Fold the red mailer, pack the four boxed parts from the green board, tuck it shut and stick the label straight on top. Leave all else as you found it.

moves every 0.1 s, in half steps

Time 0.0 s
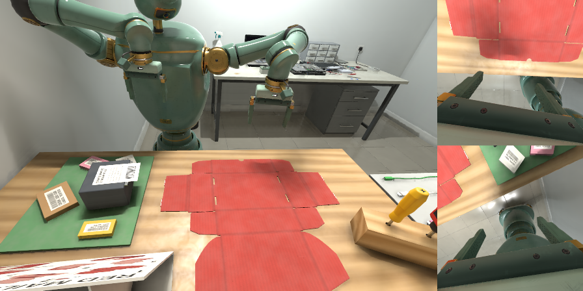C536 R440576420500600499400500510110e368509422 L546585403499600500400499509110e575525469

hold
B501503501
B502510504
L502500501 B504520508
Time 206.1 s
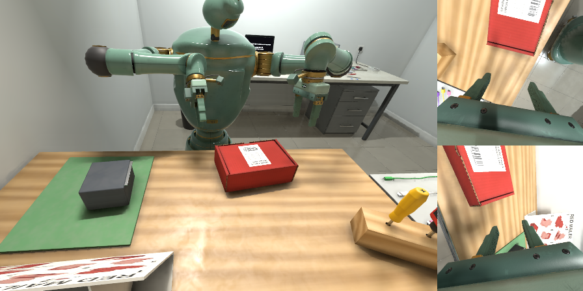C536 R491582391519564426516423438050e410543416 L575578401504599487476514596080e622545458

hold
hold
hold
hold
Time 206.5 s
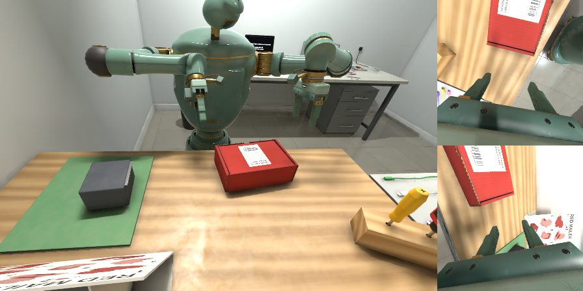C536 R491582391519564426516423438050e410543416 L575578401504599487476514596080e622545458

hold
hold
hold
hold
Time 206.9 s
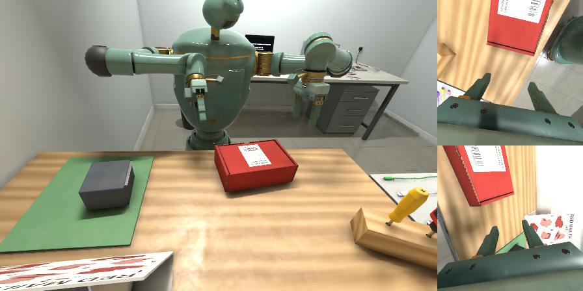C536 R491582391519564426516423438050e410543416 L575578401504599487476514596080e622545458

done
